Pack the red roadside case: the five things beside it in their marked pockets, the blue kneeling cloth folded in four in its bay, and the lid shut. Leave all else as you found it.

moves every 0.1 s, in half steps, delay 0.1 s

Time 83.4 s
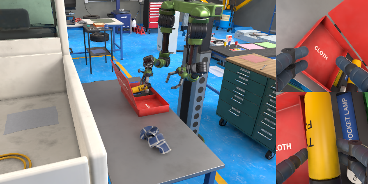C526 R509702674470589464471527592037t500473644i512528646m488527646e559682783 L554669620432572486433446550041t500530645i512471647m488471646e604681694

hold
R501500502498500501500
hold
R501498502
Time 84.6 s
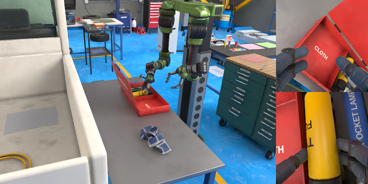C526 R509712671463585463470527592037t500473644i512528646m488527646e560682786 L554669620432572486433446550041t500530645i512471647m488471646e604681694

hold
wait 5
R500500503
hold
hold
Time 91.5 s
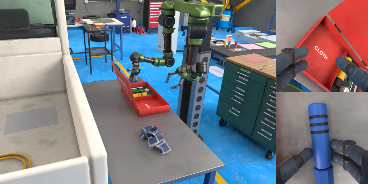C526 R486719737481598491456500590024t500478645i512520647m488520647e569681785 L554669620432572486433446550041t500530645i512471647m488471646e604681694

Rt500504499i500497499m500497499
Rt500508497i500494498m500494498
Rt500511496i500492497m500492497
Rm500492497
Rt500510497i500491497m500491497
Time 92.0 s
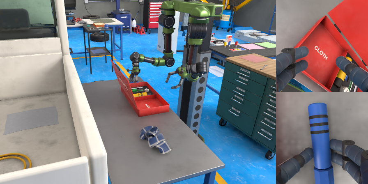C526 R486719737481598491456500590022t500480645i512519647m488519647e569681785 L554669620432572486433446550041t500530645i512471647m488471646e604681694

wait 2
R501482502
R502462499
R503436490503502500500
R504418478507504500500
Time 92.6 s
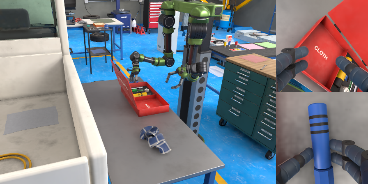C526 R486717737481598491456500590022t500480645i512519646m488519647e569681785 L554669620432572486433446550041t500530645i512471647m488471646e604681694

R507414448506506498500
R512420420504506495500
R516438395497504492500
R518452381493502490500
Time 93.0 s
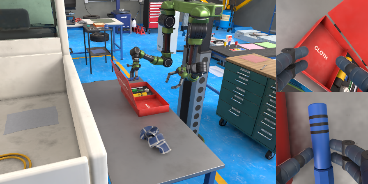C526 R487705730482598494459497591022t500480645i512519646m488519647e562682783 L554669620432572486433446550041t500530645i512471647m488471646e604681694

R518466374490502490500
R519474371490502490500
R520486370490504490500
R520496370491504491500
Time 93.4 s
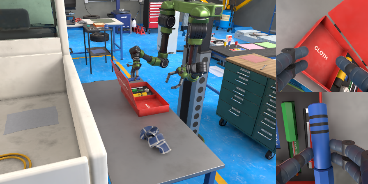C526 R490698710487599492460503592022t500480645i512519646m488519647e552681777 L554669620432572486433446550041t500530645i512471647m488471646e604681694

R521516374494508492500
R517534382497508492500
R511550409501510494500
R505552438
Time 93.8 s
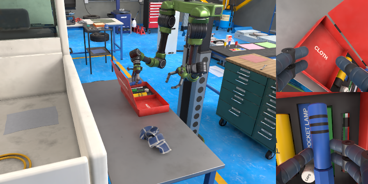C526 R493700690492599489463507593022t500480645i512519646m488519647e546680769 L554669620432572486433446550041t500530645i512471647m488471646e604681694

R501540467502506499500
R500522486
hold
hold
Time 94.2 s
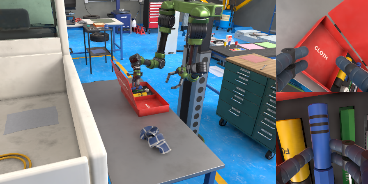C526 R493707681493599491467506594022t500480645i512519646m488519647e544679765 L554669620432572486433446550041t500530645i512471647m488471646e604681694

hold
R501518502498498501500
R501536502
R500544503
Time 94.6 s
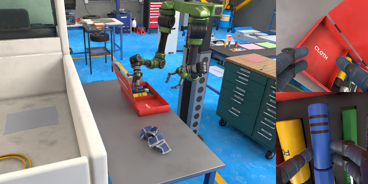C526 R493707681493599491467506594022t500480645i512519646m488519647e545679766 L554669620432572486433446550041t500530645i512471647m488471646e604681694

R498538501498500501500
R494522499
R493510497
R493502497
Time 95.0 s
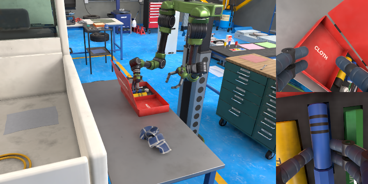C526 R493714681493599490466507594022t500480645i512519646m488519647e546680767 L554669620432572486433446550041t500530645i512471647m488471646e604681694

hold
hold
hold
hold
Rt500505499i500496499m500495499 L482496503496504498500t500509500i500491500m500491500
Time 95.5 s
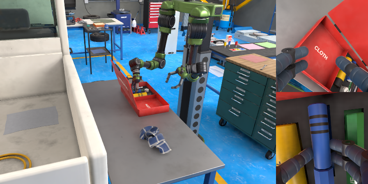C526 R492714680492599490466507594022t500480645i512519646m488519647e545680766 L554669620432572486433446550041t500530645i512471647m488471646e604681694

Rt500499500i500499500m500499500 L464492504495510496500t500514500i500486500m500486500
R501496502t500499500i500502500m500502500 L447488506494514495500t500513500
R501492502t500497500i500503500m500503500 L440488509491514494500
R502476503t500497500i500504500m500504500 L432488514489514495500i500496500
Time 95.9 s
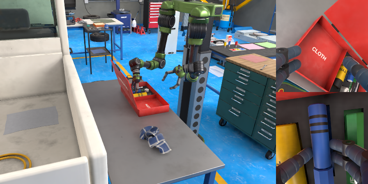C526 R492714680492599490466507594025t500478645i512520647m488520647e545680766 L549668621433573488434449555066t500542645i512460647m488459646e605681692

R503456505t500492500i500509500m500508500 L426488521488514497500
R505434507t500484500i500516500m500516500 L422492529486514498500
R503420505498502504500t500481500i500520500m500520500 L423496533486512500500
R502418506491504511500 L424500537484512502500
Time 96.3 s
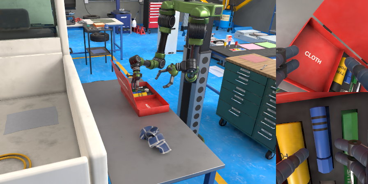C526 R492707681492599490466507594046t500468645i512531647m488531647e545679766 L537667624434574488437455563069t500544645i512457647m488458646e606681688

R501420504482506523500 L426502541482510503500
R497426502475508530500 L427504545481510504500
R493428500471510535500 L429504548479508505500
R486428498470510537500 L430504550479508505500
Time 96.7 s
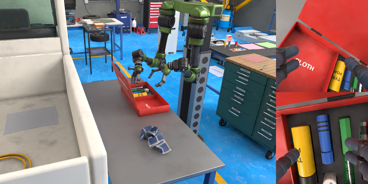C526 R492694681480596481468512594069t500457645i512543647m488543647e546680767 L524667630433572485441460571069t500544645i512457647m488458646e608681688

R483428497468510538500 L429504548480508507500
R483428497468510538500 L429506548480508507500
R485428496468510538500 L431506547482508506500
R486428498468512538500 L435504544483508504500
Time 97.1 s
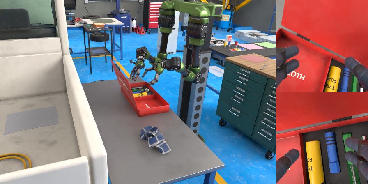C526 R488683680460585467470522593070t500456645i512543647m488543647e552681773 L512668637430568479446467577069t500544645i512457647m488458646e611681689

R486428498469510539500 L442504539485508503500
R489436498471510535500 L450504533485506503500
R492448499477508529500 L458502530487506502500
R496466501 L474500521
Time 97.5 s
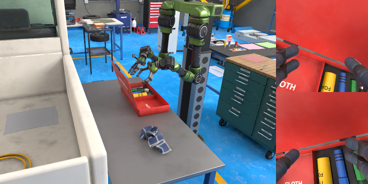C526 R486673679444571458470530590070t500456645i512543647m488543647e556682779 L504669642428566477449473581069t500544645i512457647m488458646e611681687

R498482501493502510500 L487500512
hold
hold
L501498502
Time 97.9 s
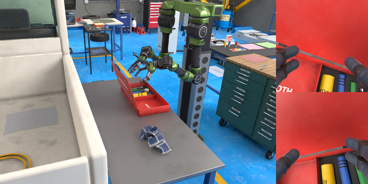C526 R485668679437563455469534589070t500456645i512543647m488543647e558682781 L500669645428565476450476583069t500544645i512457647m488458646e611681685

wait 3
B500504500
B500510499
B500519499
B499527499
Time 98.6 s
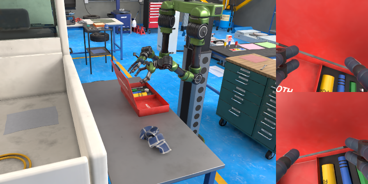C526 R485668678437563454469534589070t500456645i512543647m488543647e559682780 L500669644428565476450476583069t500544645i512457647m488458646e611681684

B499534499
B499541498
B499547497
B499553497
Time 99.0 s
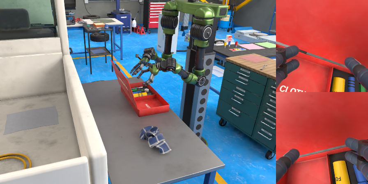C526 R491668666437563455470534589070t500456645i512543647m488543647e564682768 L506669632427564476451476584069t500544645i512457647m488458646e617681672

B499558497
B499564497
B499568496
B499571496
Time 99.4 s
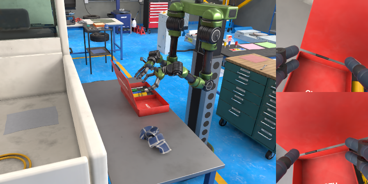C526 R500668646437563455471534589070t500456645i512543647m488543647e575682747 L515669612427565477451476584069t500544645i512457647m488458646e626681651

B498572496
B498574496
R501498502 B498574496
B499574496
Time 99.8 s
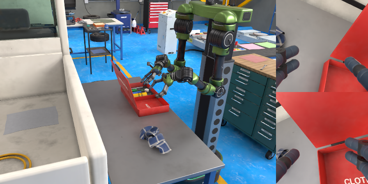C526 R512668620436563456472534590070t500456645i512543647m488543647e588682721 L526669586427565478452476584069t500544645i512457647m488458646e638681624

B499573496
B499571496
B498568497
B498564497
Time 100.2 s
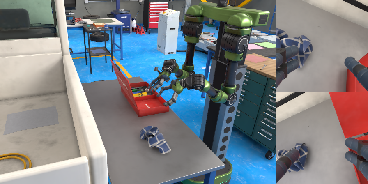C526 R524668594436563457473534590070t500456645i512543647m488543647e600682694 L537669559427565478453475585069t500544645i512457647m488458646e650681596

B499560497
B499555497
B499549497
B499542498
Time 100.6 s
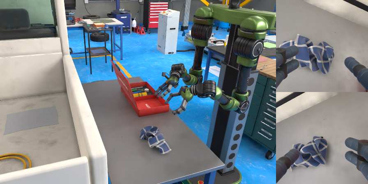C526 R534668572435563458473533590070t500456645i512543647m488543647e611682671 L547669537426564479454475585069t500544645i512457647m488458646e659681573

B499536498
B499529499
B500521499
B500512499
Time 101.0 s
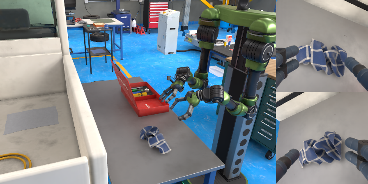C526 R539668558435563458474533591070t500456645i512543647m488543647e617682657 L553669524426564480455475586069t500544645i512457647m488458646e665681559

hold
hold
hold
hold
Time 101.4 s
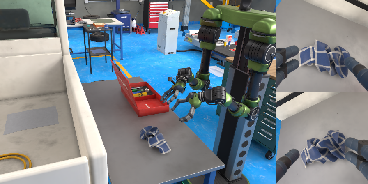C526 R540668556435563458474534591070t500456645i512543647m488543647e619682654 L553669521426565480455476586069t500544645i512457647m488458646e666681556

hold
R500500497502500499500t500501500i500499500m500499500 L503502498502500499500t500499500i500501500m500501500
R488510494504500492500t500509500i500491500m500491500 L498510497504498492500t500491500i500509500m500509500
R471522491510502483500t500512500i500488500m500488500 L493520493507494483500t500488500i500512500m500512500
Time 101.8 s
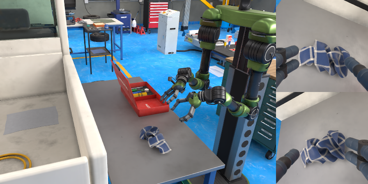C526 R540668556435563458474534591070t500456645i512543647m488543647e618682654 L553669521426565480455476586069t500544645i512457647m488458646e666681556

R454534484516502474500t500512500i500488500m500488500 L485532489510492473500t500488500i500512500m500512500
R442542477520504469500t500512500i500488500m500488500 L481542484516490467500t500488500i500512500m500512500
R437548474522504465500t500505500i500496500m500496500 L479550481518488463500t500498500i500501500m500501500
R435550475522504462500t500504499i500496499m500496499 L478550479518486460500t500495499i500504499m500504499
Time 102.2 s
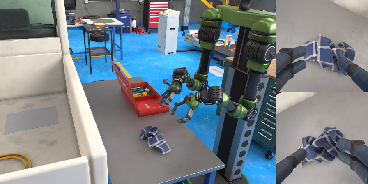C526 R536672554441571462478531593047t500468645i512532647m488532647e612681647 L552673520433572480450477583047t500532645i512468647m488469646e660682553

R435548475522504462500t500503500i500496500m500496500 L479548481516486461500t500496500i500505500m500505500
R434548476522504462500i500497499m500497499 L480548482516486461500t500495499i500505499m500504499
R434548476522504462500t500506499i500495499m500495499 L481548484516486461500t500498500i500502500m500502500
R435548478522504462500t500501500i500499500m500499500 L481548484518486460500t500498500i500501500m500501500
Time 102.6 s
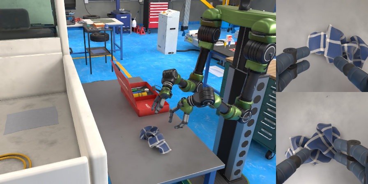C526 R524682549459587474486522597034t500474645i512525647m488526647e599677635 L548683516454588485438481576034t500525645i512475646m488475646e650681547

R434548476522502462500t500504499i500497500m500496500 L481546484517486458500t500495499i500504499m500504500
R434548476522502462500t500500501m500498501 L481546484518486460500t500499500i500501500m500500501
R437546477522502462500t500502500m500498500 L481546484516486461500t500496499i500504499m500503499
R439544480522504465500t500499500 L481544484516486461500t500502501i500500501m500500501
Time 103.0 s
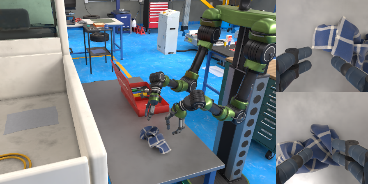C526 R515690546476596485491513599029t500477645i512523646m488523646e584670624 L546690514474596490430488571029t500522645i512477646m488477646e639679542

R447538481518504470500t500499500 L483538487513488466500
R458530486514502475500 L489528491510492473500
R473518493508502484500 L494518495507494483500
hold
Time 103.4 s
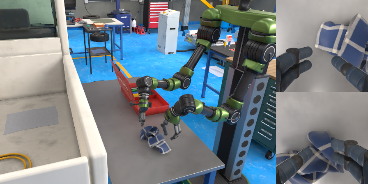C526 R504698542496600498495502600028t500477645i512522646m488522646e571659615 L543698511496600498423498564029t500523645i512477647m488477647e630676537

hold
R501498502500500500500
hold
hold
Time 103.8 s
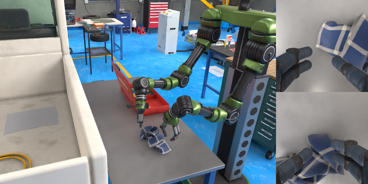C526 R503699542500600500495500600028t500477645i512522646m488522646e568656614 L543699511500600500422500563030t500524645i512477647m488477647e628675536

hold
hold
hold
L502496503
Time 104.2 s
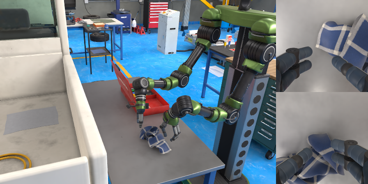C526 R503699542500600500495500600028t500477645i512522646m488522646e568656614 L543699511500600500422500563030t500524645i512477647m488477647e628675536

hold
hold
hold
R506522498 L501522504
R508544494 L501546504
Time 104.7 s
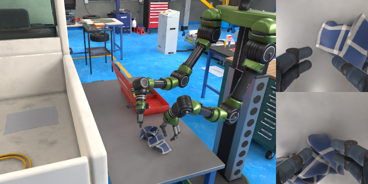C526 R503699542500600500495500600028t500477645i512522646m488522646e568656614 L543699511500600500422500563030t500524645i512477647m488477647e628675536

R512570489 L501570504
R511580487 L502580503
R510578490 L502580503
R507570495 L502570503
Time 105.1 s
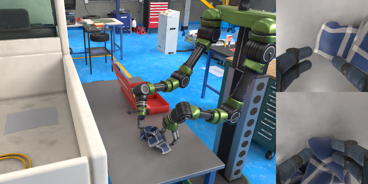C526 R504710540500600500495500600028t500477645i512522646m488522646e569656613 L542710511500600500422500563030t500524645i512477647m488477647e630676537

R504556499 L501556502
R503542500 L501542502
R501526502 L503528500
hold
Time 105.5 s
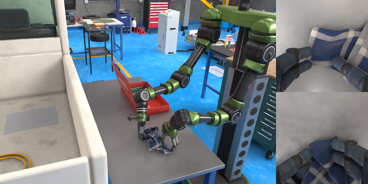C526 R505719539500600500495500600028t500477645i512522646m488522646e570656613 L542719511500600500422500563030t500524645i512477647m488477647e632677539

hold
Ri500501500
Rt500503499i500498500m500498500 L501502502
Rt500507498i500495499m500496499
Rt500513496i500490498m500491498 Lt500496500i500505500m500506500
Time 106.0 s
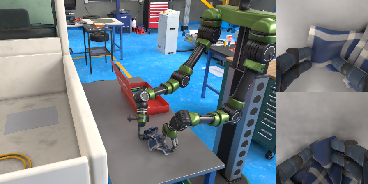C526 R505720539500600500495500600027t500477645i512522646m488521646e569656613 L543720511500600500422500563029t500524645i512477647m488477647e633677539

R502504503t500521492i500484495m500484495
Rt500522490i500482493m500482494 Li500505500m500506500
Rt500518492i500485494m500484495 Lt500496501i500505500m500506500
Ri500488496m500487496 Lt500496501i500505500m500506500
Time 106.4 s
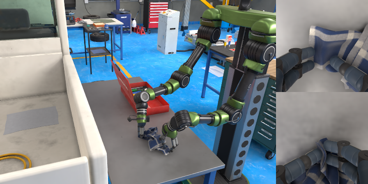C526 R505720539500600500495500600000t500494639i512509642m488509642e569656613 L542720511500600500422500563021t500520645i512481647m488482647e633677539

R501502502 Li500505500m500506500
R501504502t500513494i500487495m500487495 Lt500495500i500505500m500506500
Lt500494500i500505500m500506500
Rt500514493 Li500505500m500506500
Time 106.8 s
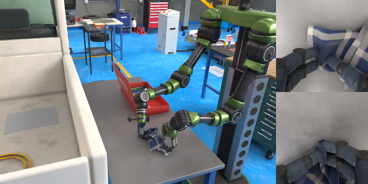C526 R504720539500600500495500600000t500494640i512508643m488508643e569656613 L542720511500600500422499563011t500516646i512487647m488489647e633677539

Ri500487495m500487495 Lt500495500i500506500m500506500
Ri500486494 Lt500495500i500506500m500507499
Rt500515493m500486494 Lt500494500i500506500m500508499
Lt500499500i500506500
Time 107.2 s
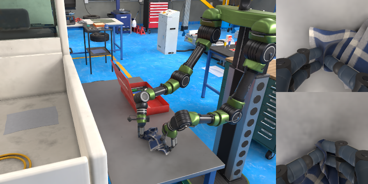C526 R504720539500600500495500600000t500494640i512508644m488507643e569656613 L542720511500600500422500563002t500511646i512492647m488493648e633677539

Rt500515492 Li500507499
Rt500515492 Lt500491496i500507497m500508496
L501502502t500481491i500514493m500515492
Lt500472484i500520488m500522487
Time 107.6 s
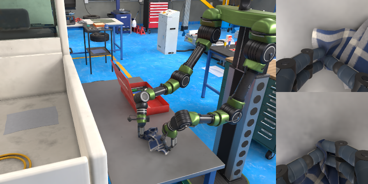C526 R504720539500600500495500600000t500495641i512508644m488508644e569656613 L543720511500600500422500563000t500511646i512496648m488496648e633677539

Lt500471482i500521487m500524486
Lt500471483m500523487
Lt500473484
Lt500474485i500520489
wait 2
R504494502 L501490502
R504480502 L503476500
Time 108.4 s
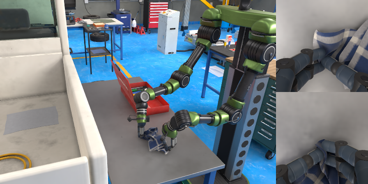C526 R504720539500600500495500600000t500495641i512508644m488508644e569656613 L542720511500600500422500563000t500508644i512496646m488499646e633677539

R502462503m500485494 L501458502
R501446502t500515492 L501446502
R501448502 L501450502
R501460502t500516492i500485493 L502462503
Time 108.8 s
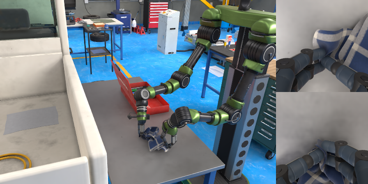C526 R505715539500600500495500600000t500495641i512508644m488507644e570657613 L542714511500600500422500563000t500507644i512496646m488499646e632677538

Rm500485493 L501478502
R501488502 L501488502
Rt500516491i500484493
hold
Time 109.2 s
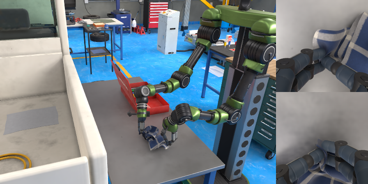C526 R505711539500600500495500600000t500495641i512508644m488507645e570657613 L543710511500600500422500563000t500507644i512496646m488499646e631676538

hold
Rm500484492
hold
R501498502
R500486503 L499486498
R495468503 L495468496498500501500
R486440508498500504500 L485440489496502505500
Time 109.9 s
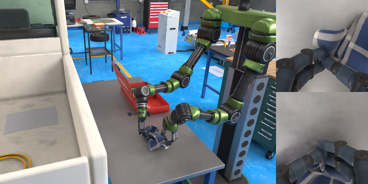C526 R505710539500600500495500600000t500495641i512507645m488507644e570657613 L542709511500600500422500563000t500507644i512496646m488499646e631676538

R477414512497502510500 L473416483494502509500
R464400518493502517500 L457400471493502517500
R453394524490504524500 L444392464492502523500
R445392527488504528500 L435392458488504528500
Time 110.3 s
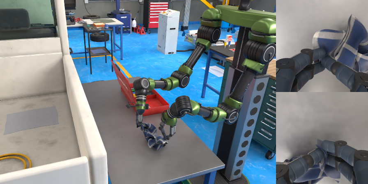C526 R500697541494600498496502600000t500495641i512507645m488507644e569656614 L537697508494600497423497564000t500507644i512496646m488499646e627674535

R441392527487506529500 L430392454487504529500
R439394529486506532500 L428394451484504533500
R438396530484506533500 L427396449484504533500
R438398530484506533500 L426400447486504535500
